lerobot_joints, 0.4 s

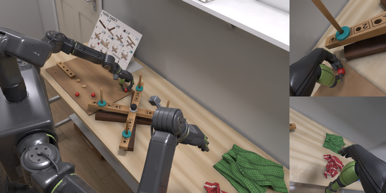R joints 84 66 -49 113 -104 98 -140, 459 -315 366, 0 0 -100, 100 0 0, 96, tips 15 -12 123, 21 106 124, 4 106 125, -13 107 122, -28 104 102. L joints 79 59 -105 81 70 -30 26, 571 365 34, 0 1 -100, -99 16 0, 14, tips 15 -31 124, 24 -59 125, 6 -60 125, -10 -40 59, -21 -39 53. Torso joints 436. Base. Camera 74 -659 1023, 39 63 -67, 89 -45 9
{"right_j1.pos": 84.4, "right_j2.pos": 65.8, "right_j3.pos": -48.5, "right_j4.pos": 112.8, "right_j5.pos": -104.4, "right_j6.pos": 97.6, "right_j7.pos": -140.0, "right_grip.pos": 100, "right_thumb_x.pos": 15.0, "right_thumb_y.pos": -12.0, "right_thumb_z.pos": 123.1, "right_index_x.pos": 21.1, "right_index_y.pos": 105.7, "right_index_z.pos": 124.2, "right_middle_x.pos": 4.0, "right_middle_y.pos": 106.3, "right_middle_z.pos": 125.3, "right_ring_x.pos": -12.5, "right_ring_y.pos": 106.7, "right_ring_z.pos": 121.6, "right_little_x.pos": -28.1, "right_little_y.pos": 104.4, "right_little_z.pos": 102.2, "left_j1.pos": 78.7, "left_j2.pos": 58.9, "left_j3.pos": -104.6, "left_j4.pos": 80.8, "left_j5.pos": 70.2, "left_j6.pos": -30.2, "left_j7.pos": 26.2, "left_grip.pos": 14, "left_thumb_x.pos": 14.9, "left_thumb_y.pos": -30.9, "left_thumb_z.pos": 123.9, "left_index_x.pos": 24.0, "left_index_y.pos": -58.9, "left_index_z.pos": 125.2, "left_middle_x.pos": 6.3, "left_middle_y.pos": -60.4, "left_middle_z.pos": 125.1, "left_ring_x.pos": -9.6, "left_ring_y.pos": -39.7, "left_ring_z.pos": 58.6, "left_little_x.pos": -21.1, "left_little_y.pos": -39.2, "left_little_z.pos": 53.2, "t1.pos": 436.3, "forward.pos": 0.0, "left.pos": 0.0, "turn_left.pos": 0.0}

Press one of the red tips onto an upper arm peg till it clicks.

{"right_j1.pos": 84.3, "right_j2.pos": 65.9, "right_j3.pos": -48.5, "right_j4.pos": 112.9, "right_j5.pos": -104.4, "right_j6.pos": 97.4, "right_j7.pos": -139.9, "right_grip.pos": 100, "right_thumb_x.pos": 14.9, "right_thumb_y.pos": -12.0, "right_thumb_z.pos": 123.1, "right_index_x.pos": 21.1, "right_index_y.pos": 105.6, "right_index_z.pos": 124.3, "right_middle_x.pos": 3.9, "right_middle_y.pos": 106.3, "right_middle_z.pos": 125.3, "right_ring_x.pos": -12.6, "right_ring_y.pos": 106.7, "right_ring_z.pos": 121.6, "right_little_x.pos": -28.2, "right_little_y.pos": 104.3, "right_little_z.pos": 102.2, "left_j1.pos": 87.6, "left_j2.pos": 62.3, "left_j3.pos": -103.3, "left_j4.pos": 87.0, "left_j5.pos": 74.0, "left_j6.pos": -39.3, "left_j7.pos": 23.9, "left_grip.pos": 2, "left_thumb_x.pos": 15.8, "left_thumb_y.pos": -40.0, "left_thumb_z.pos": 121.9, "left_index_x.pos": 23.0, "left_index_y.pos": -53.8, "left_index_z.pos": 123.5, "left_middle_x.pos": 6.3, "left_middle_y.pos": -55.8, "left_middle_z.pos": 123.3, "left_ring_x.pos": -10.6, "left_ring_y.pos": -42.3, "left_ring_z.pos": 57.8, "left_little_x.pos": -20.7, "left_little_y.pos": -39.9, "left_little_z.pos": 52.6, "t1.pos": 437.1, "forward.pos": 0.1, "left.pos": -0.1, "turn_left.pos": 0.0}
